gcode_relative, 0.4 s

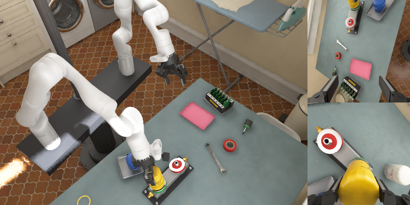R 679 -219 947, 34 -6 -94, 54 -81 24, 67. L 539 162 1079, 45 -16 -88, -90 -7 -44, 85. Camera 943 -514 1960, -38 47 -80, 81 58 -4

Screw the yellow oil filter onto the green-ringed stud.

T1 G91 G1 X0.0 Y0.0 Z0.0 A9.0 B0.7 C-25.0 S57.2
